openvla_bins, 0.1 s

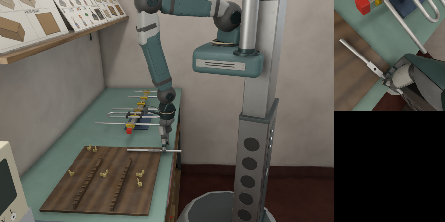R -10 161 1176, 1 97 -24, 5 24 97, 0, tips 15 36 125, 16 57 126, 6 43 74. Base. Camera 623, -3 -92 -39

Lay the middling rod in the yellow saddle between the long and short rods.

128 128 128 128 128 128 0 128 130 127 128 126 127 128 128 127 128 128 128
